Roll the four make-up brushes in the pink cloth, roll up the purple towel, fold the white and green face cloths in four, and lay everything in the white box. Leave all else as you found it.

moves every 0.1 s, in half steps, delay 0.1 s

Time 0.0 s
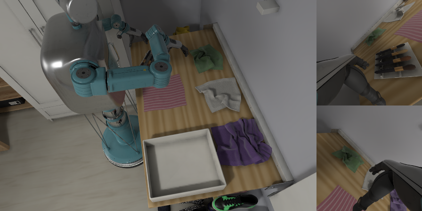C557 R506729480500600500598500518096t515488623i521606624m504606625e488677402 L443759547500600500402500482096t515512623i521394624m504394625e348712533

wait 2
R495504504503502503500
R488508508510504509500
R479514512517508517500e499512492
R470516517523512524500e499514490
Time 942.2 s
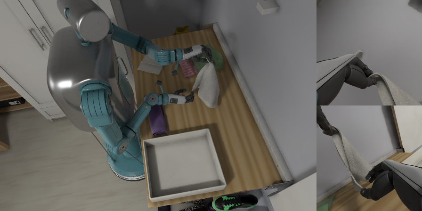C557 R521749430558540571578497438029t515525624i521569625m504569625e432736354 L546697438576564505436576489000t516463625i523449626m505452625e460714492

R520514525
R521514524
R521514524
R518512521
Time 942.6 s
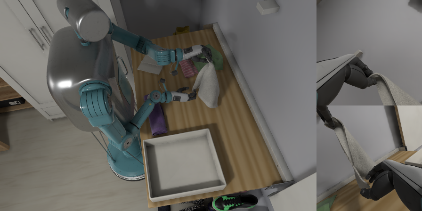C557 R525752435558541571578497438029t515525624i521569625m504569625e436736359 L546697438576564505436576489000t516463625i523449626m505452625e460714492

R512508515
R505504507
hold
hold
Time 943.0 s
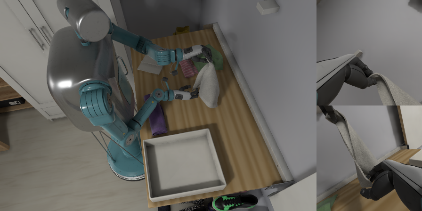C557 R527754438558541571578497438029t515525624i521569625m504569625e437736362 L546697438576564505436576489000t516463625i523449626m505452625e460714492

R500500500
hold
hold
hold
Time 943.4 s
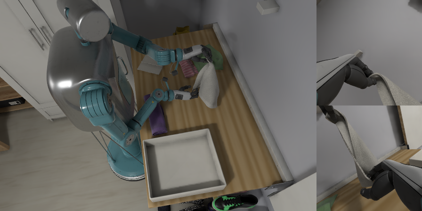C557 R528754438558541571578497438029t515525624i521569625m504569625e437736362 L546697438576564505436576489000t516463625i523449626m505452625e460714492

hold
hold
hold
hold
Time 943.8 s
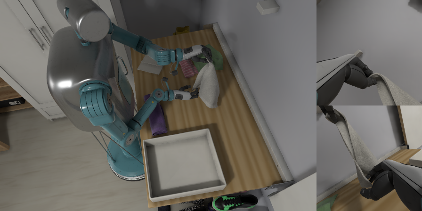C557 R528754438558541571578497438029t515525624i521569625m504569625e437736362 L546697438576564505436576489000t516463625i523449626m505452625e460714492

hold
R502500499t500502500i500497500m500498500
R503500497t500504500i500495500m500495500
R503500497i500495500
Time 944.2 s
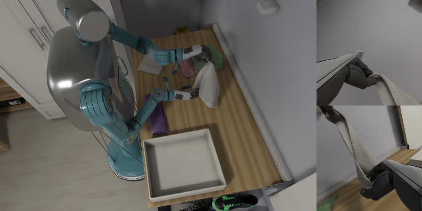C557 R528754437558541571578497438026t515526624i521567625m504567625e437736361 L546697438576564505436576489000t516463625i523449626m505452625e460714492

Rt500504500i500495500m500495500
R502500499t500503500i500495500m500495500
Rt500503500
Rt500503500i500498500
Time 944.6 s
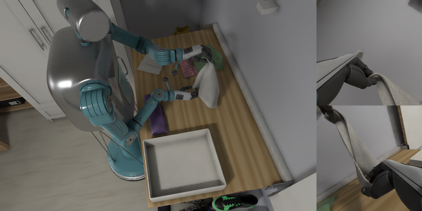C557 R528754437558541571578497438014t516531624i521560625m504560625e437736361 L546697438576564505436576489000t516463625i523449626m505452625e460714492

Rt500502500i500498500
Rt500507498i500494498m500497499
Rt499503500i500498500m500497500
Rt499503500i500496500m500496500
Rm500496501
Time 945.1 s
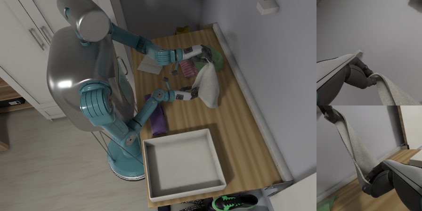C557 R528754437558541571578497438007t515535624i521557625m504558625e437736361 L546697438576564505436576489000t516463625i523449626m505452625e460714492

Rt500503500i500496500m500496500
Ri500495500m500495500
Rt500504500m500495500
Rt500504500i500494499m500495500
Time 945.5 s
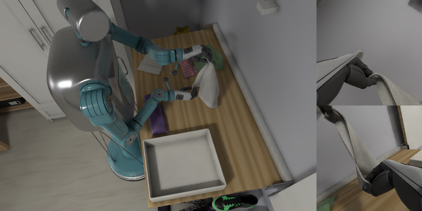C557 R528754437558541571578497438003t515536624i521554626m504553625e437736361 L546697438576564505436576489000t516463625i523449626m505452625e460714492

Rt500506500i500494499m500494500
Rt501506499i499495499m500498499
Rt501516495i498489496m500494497
Rt503526490i498482493m501491495
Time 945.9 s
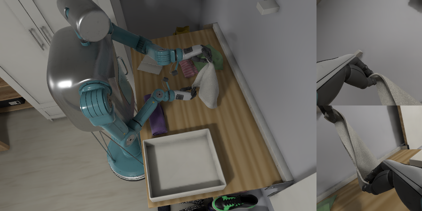C557 R528754437558541571578497438001t515535626i522552626m504550626e437736361 L546697438576564505436576489000t516463625i523449626m505452625e460714492

Rt503529489i498481492m501490495
Rt504528488
hold
Rt504529488m501491495
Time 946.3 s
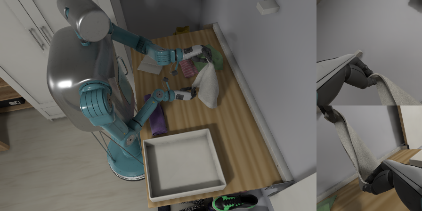C557 R528754437558541571578497438000t515536625i521551626m504549626e437736361 L546697438576564505436576489000t516463625i523449626m505452625e460714492

hold
hold
hold
hold
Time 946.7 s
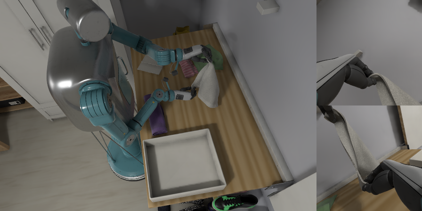C557 R528754437558541571578497438000t515536625i521551626m505549626e437736361 L546697438576564505436576489000t516463625i523449626m505452625e460714492

hold
hold
hold
hold
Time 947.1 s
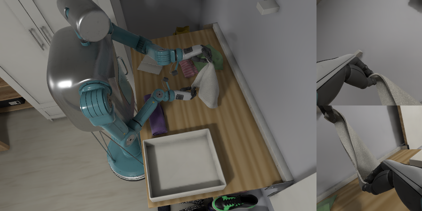C557 R528754437558541571578497438000t515536625i521551626m505549626e437736361 L546697438576564505436576489000t516463625i523449626m505452625e460714492

hold
hold
R495492491496496501500 L494502513500496500500
R487482481489492504500 L488508526501490502500
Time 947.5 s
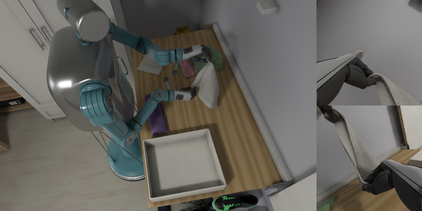C557 R528754437558541571578497438000t515536625i521551626m505549626e437736360 L545697438576564505436576489000t516463625i523449626m505452625e459714493

R480472469480488505500 L484512540501486504500
R478464463477484506500e514496440 L482514545502484506500
R484460461472484506500e525492440 L481518543502484506500
R489458464472486504500e529490449 L484518533501486504500
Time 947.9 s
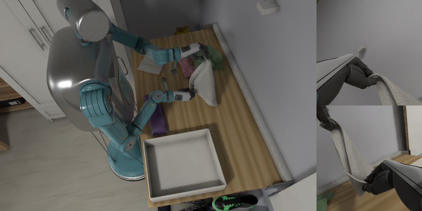C557 R524748430549553569584492446000t515535625i521550626m505548626e440735349 L542700447574566513436575483000t516463625i523449626m505452625e456717495

R493458462470488500500t503529488 L489518527501488504500
R495458463470488498500 L489518523501490504500e494504508
R497460463467490497500 L490518519503492503500
R498460465469490496500 L492516518503492503500
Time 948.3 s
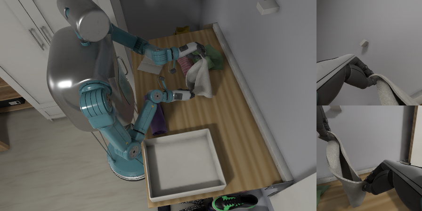C557 R522740422544567560588481457000t515535626i521550626m505548625e446733342 L539704452571568519435573479000t516463625i523449626m505451625e454718497

R499460468470490494500 L493516515501492504500
R500462470469492490500 L493516515501492504500
R499464475470490487500 L494516513501492502500
R501464478472490487500e532482476 L494516513501494502500
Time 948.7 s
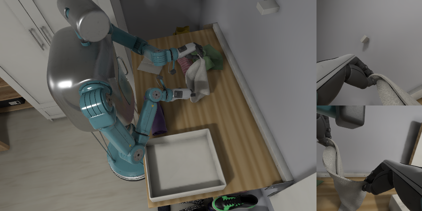C557 R522731414545577545589466470000t515535626i521550626m505548625e451730337 L537708456568569524435572476000t516463625i523449626m505451625e452719497

R500466481472488487500 L494514513501494502500
R498468484474488486500 L495514515501494502500
R499470485476488485500 L496514512500494500500
R497470486475488483500 L496512512498494501500
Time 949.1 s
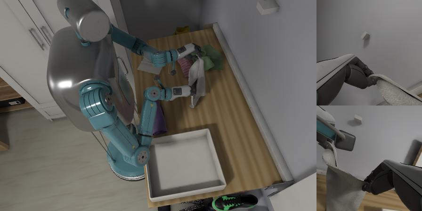C557 R522724410550580534587452486000t516535626i521550626m505548625e457726332 L536711459566570527435571473000t516463625i523449626m505451625e451720498

R499470485476486481500 L495512510
R498470488478484480500 L495512510500496500500
R499472490478484480500 L495510510500494500500
R499474492481486481500 L497510510
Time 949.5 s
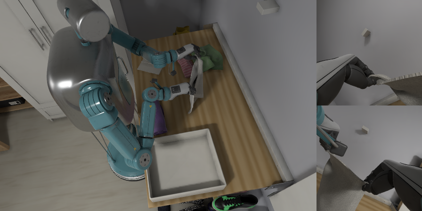C557 R522718407558577526580440504000t516535626i521550626m505548625e460722326 L535713461565570529436571471000t516463625i523449626m505451625e449721498

R499480496486488484500 L498508507501496502500
R499486498489492487500 L498506507
R499492498
R499496498499498498500 L501502502
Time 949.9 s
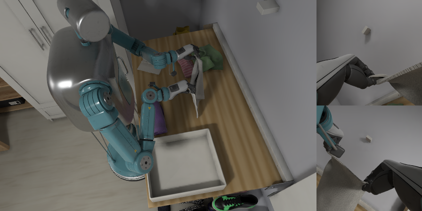C557 R522715407563574524573433513000t516536625i521550626m505548625e461720323 L535714463564571531436571470000t516463625i523449626m505451625e448722498

R500500500500498500500e504492494
hold
hold
hold
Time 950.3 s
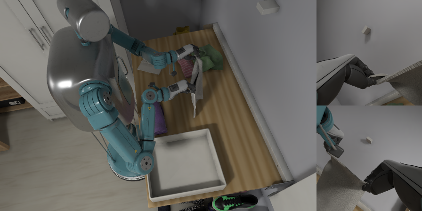C557 R522715407563574524573433514000t516536625i521550626m505548625e461719322 L535715463564571531436571470000t516463625i523449626m505451625e448721498

hold
hold
hold
hold
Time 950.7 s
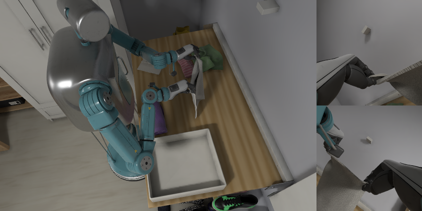C557 R522715407563574524573433514000t516536625i521550626m505548625e461719322 L535715463564571531436571470000t516463625i523449626m505451625e448721498

hold
hold
hold
hold
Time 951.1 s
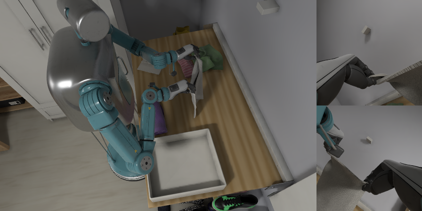C557 R522715407563574524573433514000t516536625i521550626m505548625e461719322 L535715463564571531436571470000t516463625i523449626m505451625e448721498

hold
hold
hold
hold
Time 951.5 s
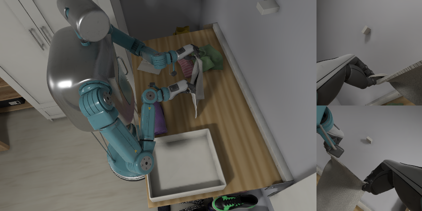C557 R522715407563574524573433514000t516536625i521550626m505548625e461719322 L535715463564571531436571470000t516463625i523449626m505451625e448721498

hold
hold
hold
hold
